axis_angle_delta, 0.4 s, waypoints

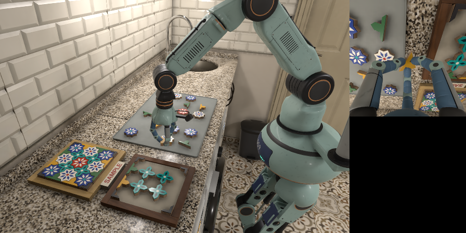R 511 74 64, 0 -1 -100, 70 71 -1, 15, tips 0 -14 145, 15 8 146, -14 7 146. Base. Camera 485 795 596, -1 -86 -51, -100 0 3

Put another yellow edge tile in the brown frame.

position: 3.0 6.0 -0.5; rotation: 0.02 -0.01 1.00 17.6; gripper: 0.0; thumb: 0.0 0.6 -0.3; index: -1.0 -0.4 -0.4; middle: 1.0 -0.5 -0.5
base: -0.1 0.1 0.0
